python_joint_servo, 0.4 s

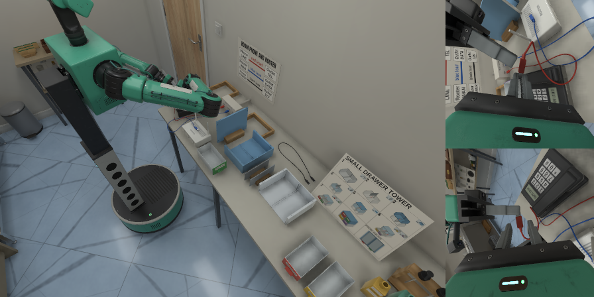R joints 67 45 -96 109 -80 44 18, 467 -58 212, -15 65 -74, 49 -61 -63, 34. L joints 43 39 -80 116 -146 35 -59, 482 -16 193, 35 -72 -60, -45 44 -78, 7. Torso joints 878. Base. Camera -181 -1188 1190, 42 47 -77, 73 -69 -2
right.servo_j([1.171, 0.780, -1.669, 1.904, -1.401, 0.762, 0.312])
right.gripper.move(0.034)
left.servo_j([0.749, 0.677, -1.395, 2.020, -2.556, 0.619, -1.030])
left.gripper.move(0.007)
torso.move(0.878)
base.move(0.000, 0.000, 0.000)

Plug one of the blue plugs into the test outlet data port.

right.servo_j([1.148, 0.750, -1.677, 1.886, -1.430, 0.731, 0.319])
left.servo_j([0.751, 0.676, -1.395, 2.018, -2.554, 0.619, -1.031])
left.gripper.move(0.000)
